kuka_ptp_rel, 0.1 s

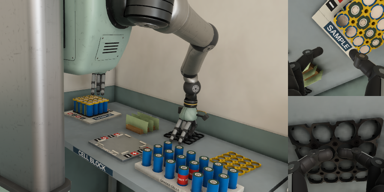R joints 79 5 -126 47 -54 14 -33, 628 -123 4, 0 0 -100, -99 10 0, 8, tips 0 -15 129, 23 103 129, 0 11 131, -23 100 132. L joints 101 48 -123 92 -65 6 -9, 548 347 156, 0 0 -100, 78 62 0, 47, tips 0 34 145, 23 -100 132, 0 -32 147, -23 -100 132. Torso joints 885. Base. Camera -562 -641 511, 81 52 -25, 55 -83 5

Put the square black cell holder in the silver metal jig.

R: GRIP(0.0)
R: SET_thumb({thumb_x 0.0, thumb_y 0.9, thumb_z 0.1})
R: SET_middle({middle_x 0.0, middle_y -1.4, middle_z 0.1})
L: GRIP(47.3)
